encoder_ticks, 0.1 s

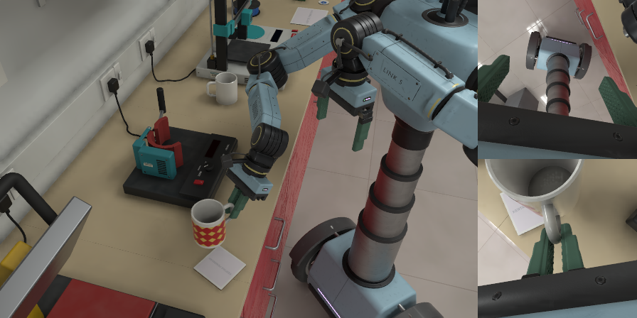R joints 64 15 -78 83 -143 75 -119, 566 -23 962, 52 7 -85, 14 -99 0, 11. L joints 107 30 -82 109 109 -101 82, 371 91 1229, 0 0 -100, 0 -100 0, 110. Torso joints 385. Camera 899 634 1795, -35 -66 -67, -88 47 0
2771,2222,1159,2996,420,2898,692,11,3261,2388,1120,3284,3292,900,2977,110,385

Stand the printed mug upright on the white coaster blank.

2760,2172,1131,2928,416,2824,639,0,3261,2388,1121,3284,3292,900,2978,110,385
